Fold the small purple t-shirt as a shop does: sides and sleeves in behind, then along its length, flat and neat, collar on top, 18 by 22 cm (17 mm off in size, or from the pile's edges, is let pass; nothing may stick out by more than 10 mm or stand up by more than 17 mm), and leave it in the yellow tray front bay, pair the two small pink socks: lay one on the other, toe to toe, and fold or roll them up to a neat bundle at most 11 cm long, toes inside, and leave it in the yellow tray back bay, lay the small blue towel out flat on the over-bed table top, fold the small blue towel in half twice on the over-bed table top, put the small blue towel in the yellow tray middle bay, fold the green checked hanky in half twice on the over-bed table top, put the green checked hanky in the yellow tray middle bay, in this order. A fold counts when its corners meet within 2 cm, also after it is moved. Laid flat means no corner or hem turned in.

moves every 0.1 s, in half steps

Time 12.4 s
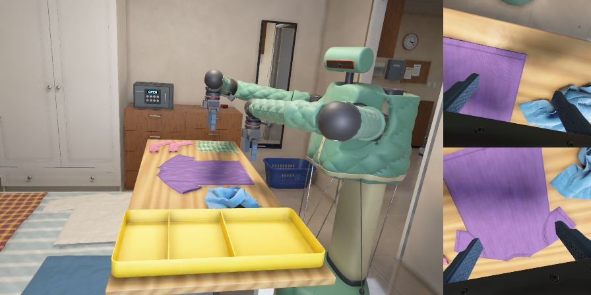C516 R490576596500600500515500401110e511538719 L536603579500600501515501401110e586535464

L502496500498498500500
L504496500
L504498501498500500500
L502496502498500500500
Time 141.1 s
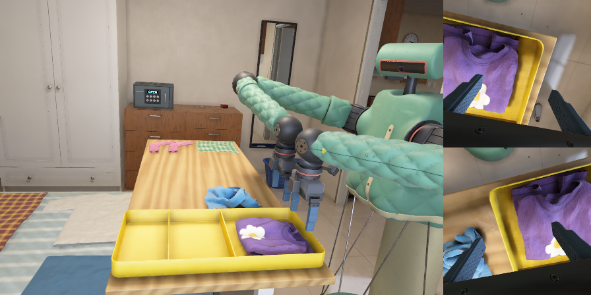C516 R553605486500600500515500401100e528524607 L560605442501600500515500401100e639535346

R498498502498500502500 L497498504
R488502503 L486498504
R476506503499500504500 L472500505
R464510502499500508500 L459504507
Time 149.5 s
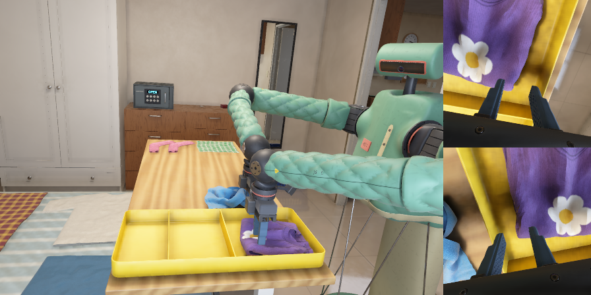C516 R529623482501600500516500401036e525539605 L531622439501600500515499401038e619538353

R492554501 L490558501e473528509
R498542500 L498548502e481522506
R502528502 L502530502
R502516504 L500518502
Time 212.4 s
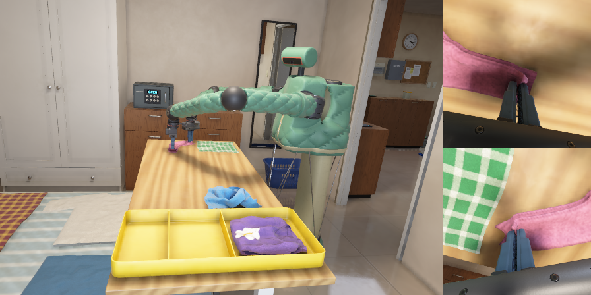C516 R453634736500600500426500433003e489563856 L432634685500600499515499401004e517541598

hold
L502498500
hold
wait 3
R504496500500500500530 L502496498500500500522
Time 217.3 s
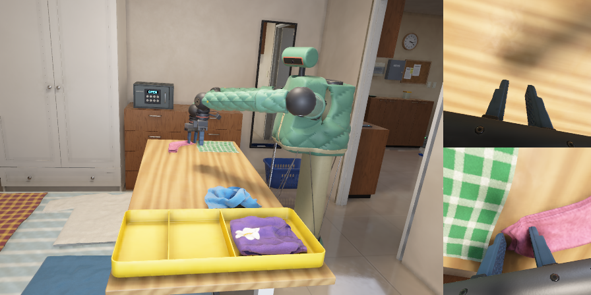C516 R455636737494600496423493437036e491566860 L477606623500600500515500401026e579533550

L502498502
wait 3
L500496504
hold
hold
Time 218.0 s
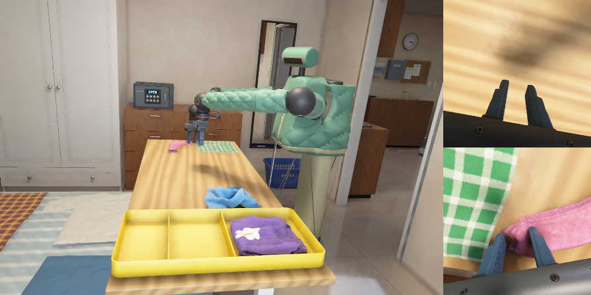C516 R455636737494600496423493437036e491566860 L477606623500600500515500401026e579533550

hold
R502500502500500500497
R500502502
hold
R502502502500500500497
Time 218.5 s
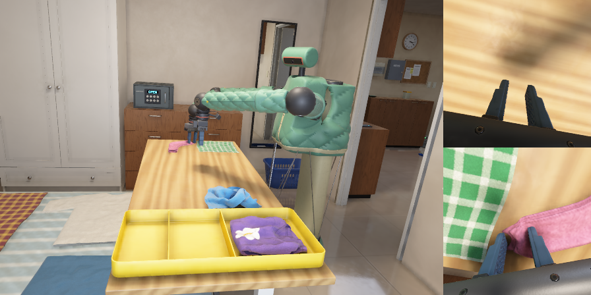C516 R455636737495600496423493437030e491566860 L477606623500600500515500401026e579533550

hold
R502500502500500500497
hold
R502502504500500500497
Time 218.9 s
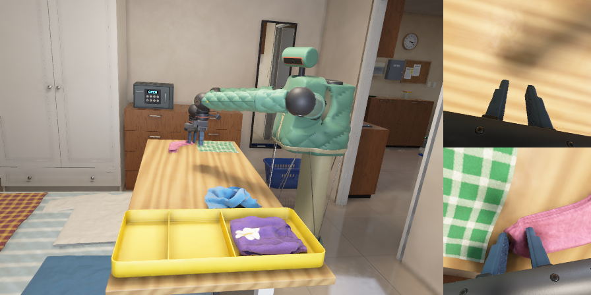C516 R455636736494600495423493437025e491566860 L477606623500600500515500401026e579533550

hold
R502500504500500500497
hold
R502502502500500500497
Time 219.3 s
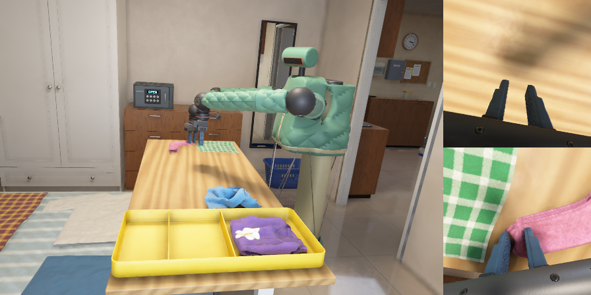C516 R455636736494600495423492437020e492566860 L477606623500600500515500401026e579533550

hold
R502502504502500500497
hold
R502502502500502500497
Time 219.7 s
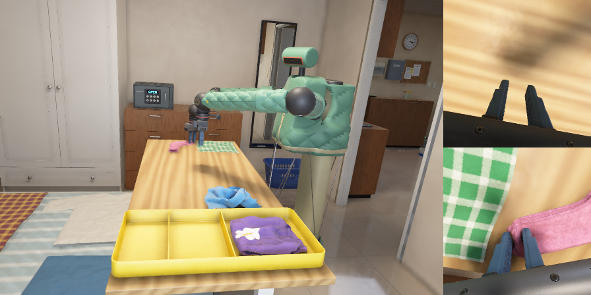C516 R455636736494600495423492437015e491566860 L477606623500600500515500401026e579533550

hold
R504502503500500498497
hold
R502502504502500500497
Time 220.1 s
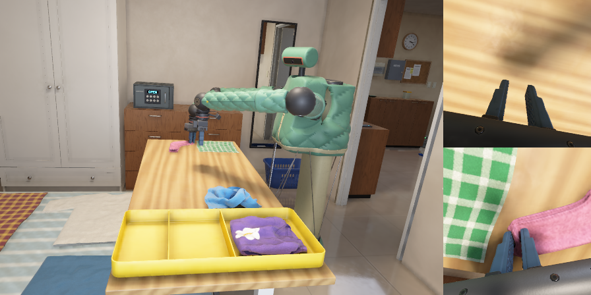C516 R455636736494600495422492437010e492566860 L477606623500600500515500401026e579533550

hold
R502502502500500500497
hold
hold
hold
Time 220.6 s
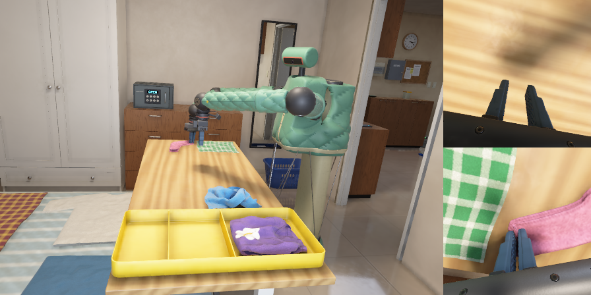C516 R455636736494600495422492437006e491566860 L477606623500600500515500401026e579533550

R502502502502500498497
R500502502
R500502500
R500502500
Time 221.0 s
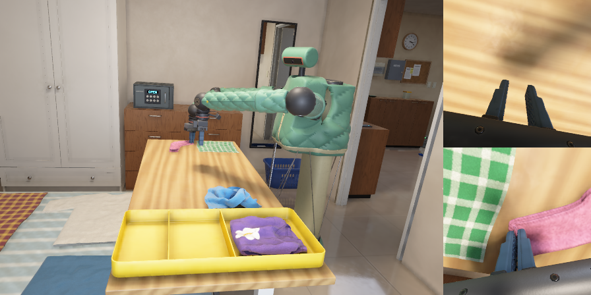C516 R455636736494600496422493437004e491566860 L477606623500600500515500401026e579533550

R500502500
R498502500500500500507
R498502500
R500502498
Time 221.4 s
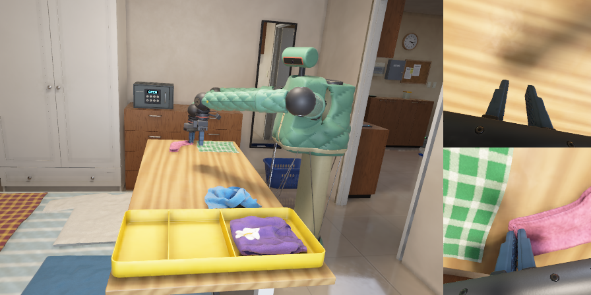C516 R454636736495600496422493437004e491566859 L477606623500600500515500401026e579533550

R500502498
hold
R500502500
R498502498
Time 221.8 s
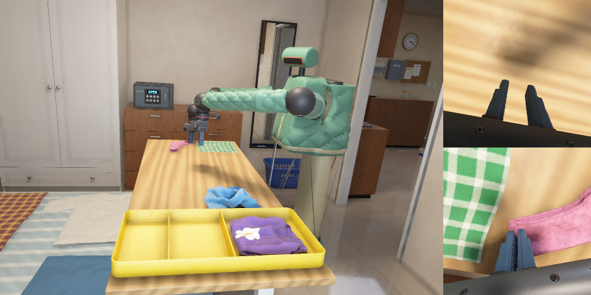C516 R454636735495600496422493437004e491566859 L477606623500600500515500401026e579533550

R498502498
R498502498
hold
R500502498
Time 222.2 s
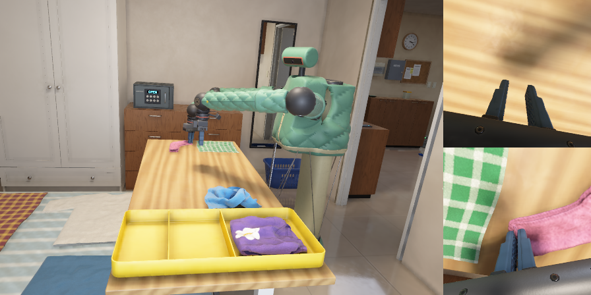C516 R453636735495600496422493437004e490566858 L477606623500600500515500401026e579533550

R500502498
hold
R500502500
hold
R500502500
hold
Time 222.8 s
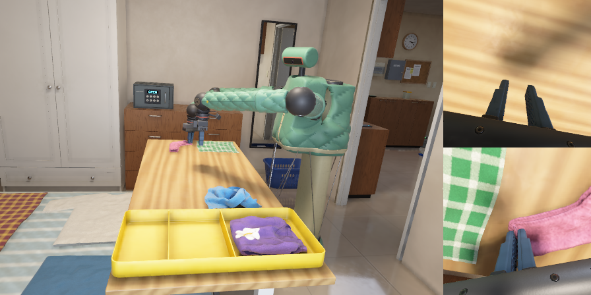C516 R452636734495600496422493437004e490566858 L477606623500600500515500401026e579533550

hold
hold
R502496502500498502500
R500488500502496502500
R500474498504492501500
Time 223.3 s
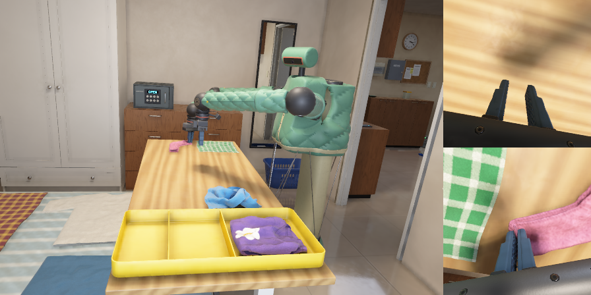C516 R452635734494600497424493436004e490566857 L477606623500600500515500401026e579533550

R499458494508488503500e485474474
R495450489511484505500e479462462
R492446481515482504500e476466455
R489452477516480502500e475472445 Le485500506
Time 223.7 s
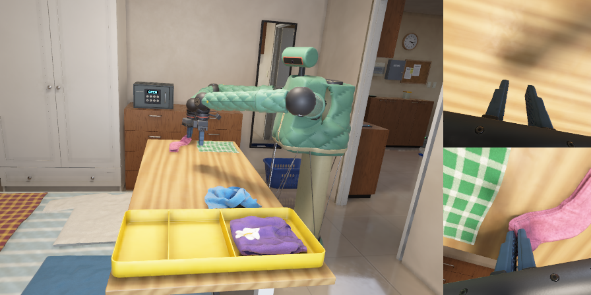C516 R451624731491599505432498426004e486558851 L477605623500600500515500401026e579533550

R487460475514480502500
R487472477512482502500
R490476481510486501500
R495486491508492501500
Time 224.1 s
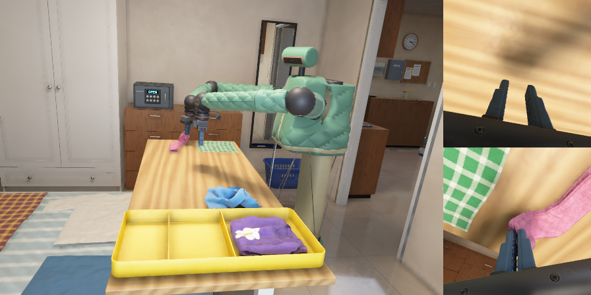C516 R448619726490599513442505419004e482552842 L477606623500600500515500401026e579533550

R497492494504496501500
R500494498
R500496502500498500500
hold
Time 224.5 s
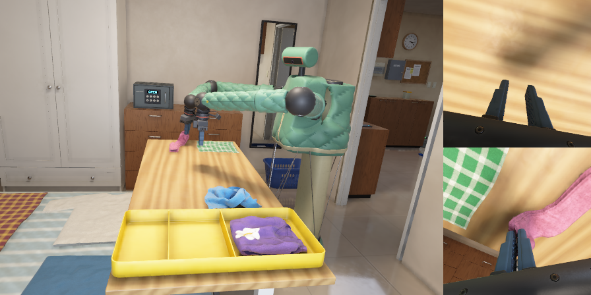C516 R447619725489598514443505418004e482551840 L477606623500600500515500401026e579533550

R502498502
hold
R500496498502498500500
R497492494504496500500
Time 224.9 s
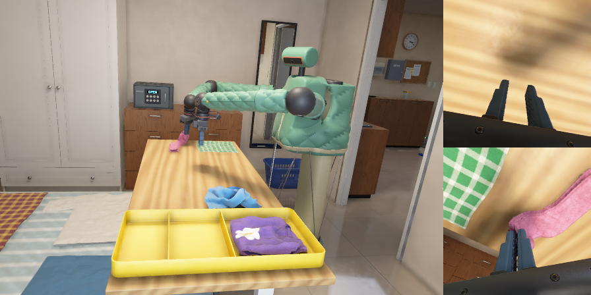C516 R447618725489598515444506417004e481551840 L477606623500600500515500401026e579533550

R494488485508490499500
R489484475512484499500
R484486466516480498500
R479488458520476498500
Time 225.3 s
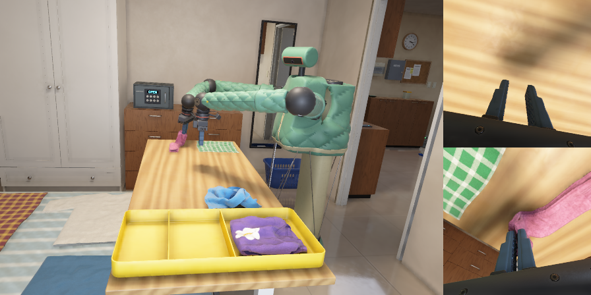C516 R444616718488597523455516412004e479548830 L477606623500600500515500401026e579533550

R478492456522474495500
R478496456523474493500
R479504458521474491500
R479512458521474491500e488498403 L502496504
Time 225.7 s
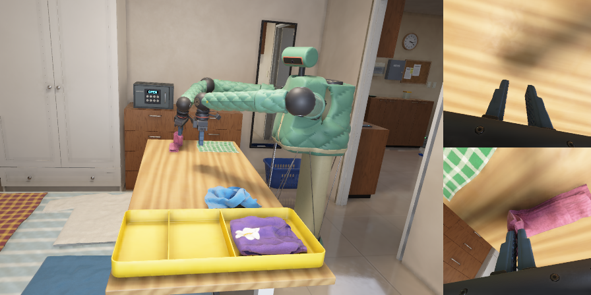C516 R438617708488592537474533409004e475545812 L477606623500600500515500401026e579533550

R479520460521474489500e493476396
R481526462521476489500e497478396
R484534466521476487500e499498397
R484538472520478485500e504496403
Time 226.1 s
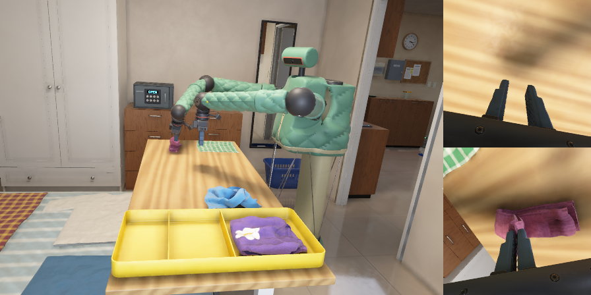C516 R434624700489586550495549413004e474541793 L477606623500600500515500401026e579533550

R490540483516482486500e504506417
R495536491513486488500
R500528498509490493500
R500518500503494496500
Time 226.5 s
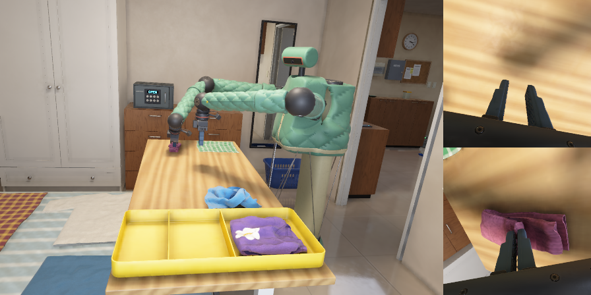C516 R432632698491582556507557418004e475542781 L477606623500600500515500401026e579533550

R502506500502498498500
R502500502
hold
hold
hold
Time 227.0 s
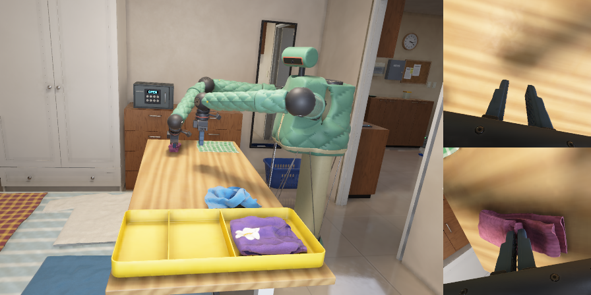C516 R432632698491582557507557418004e475543780 L477606623500600500515500401026e579533550

hold
hold
R500496504
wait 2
R502498504
hold
R502496502500500500520
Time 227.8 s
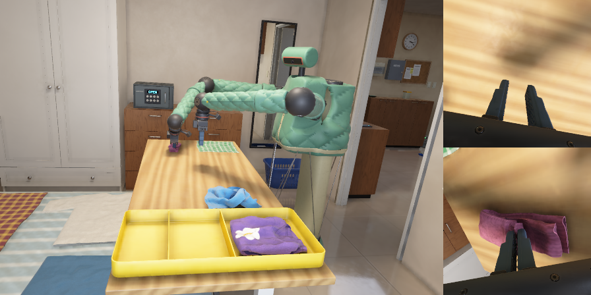C516 R432632698491582557507557418004e475543781 L477606623500600500515500401026e579533550

R502494502
R502492502
R502490502
R502488498498500500500
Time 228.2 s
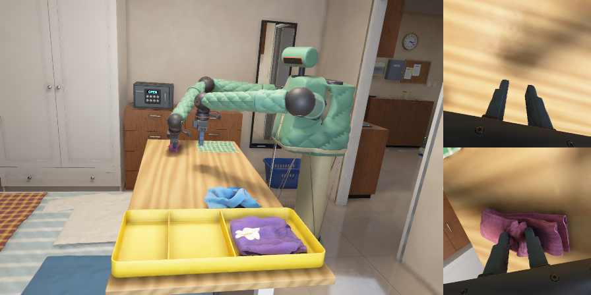C516 R432631698491582557507557418024e475542781 L477606623500600500515500401026e579533550

R503484494496500500500
R503478492492500499500
R505468491488500498500
R504462498479500497500
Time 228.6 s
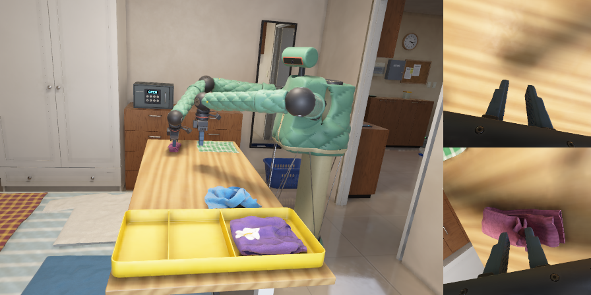C516 R433627696492585552508553415024e475540783 L477606623500600500515500401026e579533550

R503456512473500495500
R500456528469500496500
R499462542467500496500
R496476551467500494500
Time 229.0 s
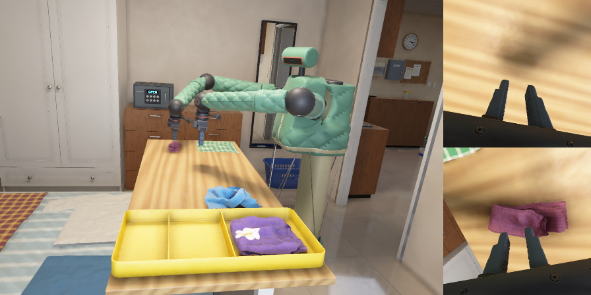C516 R433619701494594532509533406024e475538801 L477606623500600500515500401026e579533550

R495488557467500494500
R495500555469500494500
R497506553471500496500
R497508543475500495500
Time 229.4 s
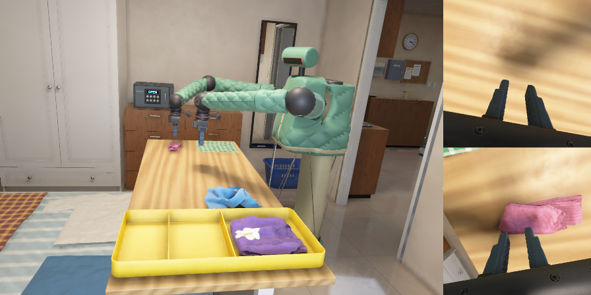C516 R431618712498600509510510401024e477543824 L477606623500600500515500401026e579533550

R498508529481500496500
R500506516490500497500
hold
R502498502498500500500
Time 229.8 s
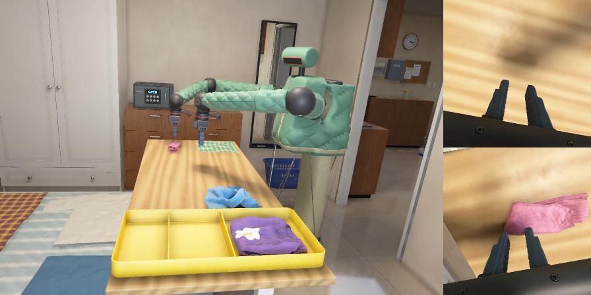C516 R431620716500600500511500401024e479546832 L477606623500600500515500401026e579533550

R502498502
hold
R503496506 L499496508500500500517
R503494510 L496496513
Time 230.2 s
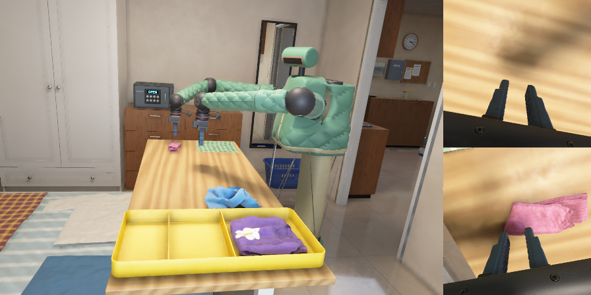C516 R431620716500600500511500401024e479546833 L477606624500600500515500401026e579533550

R504490520 L487496524
R508486531 L479496539
R510480545 L469498556500502500500
R513476557500498500500e513490537 L459500572498504500500e415488545
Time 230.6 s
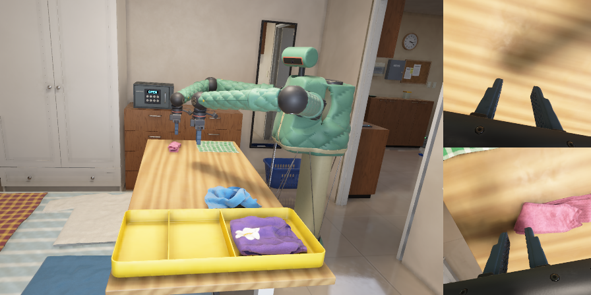C516 R432618722500600500511500401024e481545839 L472606631500600500515500401043e570532554

R516474564 L453500578498504500500e406486554
R518474566 L452500583498506500500e405494558
R520476564 L454504582498506500500e409498560
R522478564500498500500 L456504582498506500500e411496564
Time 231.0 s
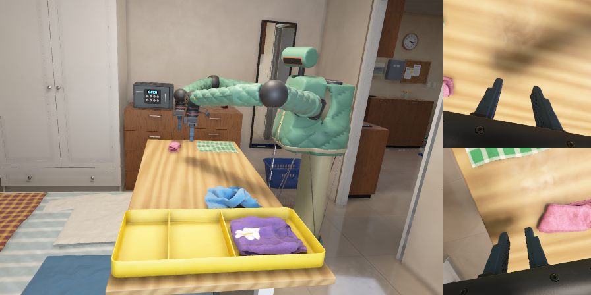C516 R435613736500600500511500401024e487542851 L462607648501600498511498401043e553529565

R522482566 L456504582498506500500e413500565
R520484566500498500500 L458506584498506500500e416502569
R520486566 L460508584498508500500
R523486568500498500500 L460508586498508500500
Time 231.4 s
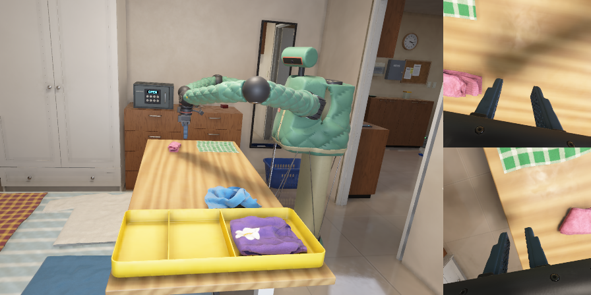C516 R440610750499600499513500401024e494541865 L452609667501600496506496400043e536527578

R522486566 L462508583496508500500
R524488565502498498500 L462510583496508500500e426508582
R526488563 L464510583496508500500e432506583
R530488559500498500500 L464510581496510502500e434512585
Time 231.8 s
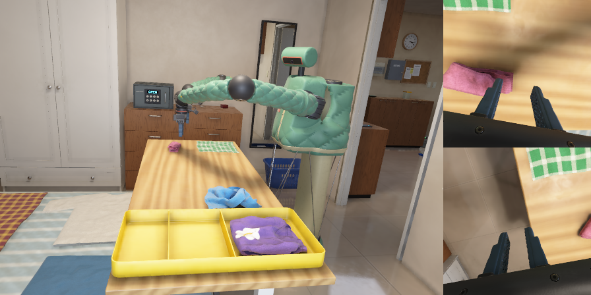C516 R445608765500600500514500401024e503541877 L443612685501600493500493400043e522527594

R537488556 L466514581494512503500e437516589
R543488553 L466516581492512503500e439516592
R548490546 L470522580492512503500e441524594
R555490539 L471528578492512503500e445526596
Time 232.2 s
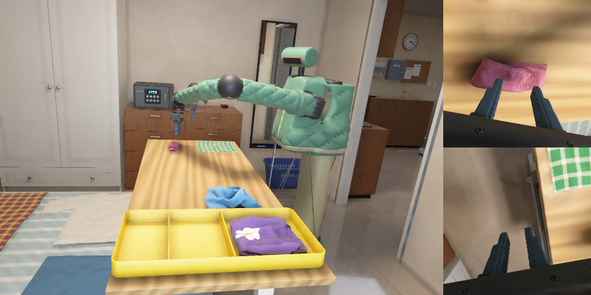C516 R453606777500600499515499401024e513541888 L435616703499599488491488401043e511529612

R563490532 L477542571490512503500e449532595
R566490528 L484556563488514503500e455536590
R559492521 L493560541490510501500e468540566
R552496514 L499560520e477542545
